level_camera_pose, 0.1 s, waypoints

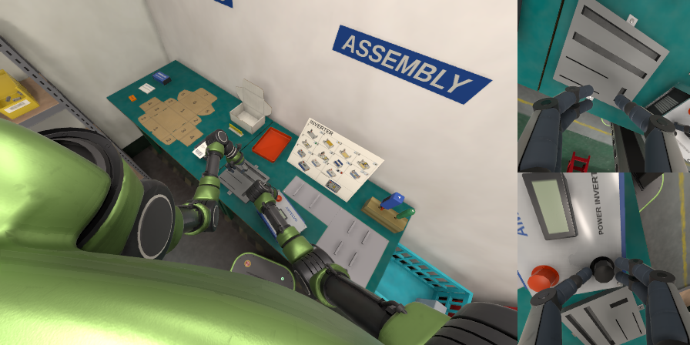R 33 927 321, -10 99 -7, -84 -12 -52, 32, tips 0 -25 145, 12 24 147, -12 24 147. L -110 867 495, 1 100 -1, 95 -1 -31, 30, tips 0 24 146, 12 -23 146, -12 -23 146. Base. Camera 1015, 0 87 49, 100 0 0
R508732330490599493416488448032t500500500i500500500m500500500 L472717374501600499595499469030t500500500i500500500m500500500 B500500500

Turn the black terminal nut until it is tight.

R508732330496599489463488408026t500505500i500494500m500495500 L473717374500600499595499469030t500500499
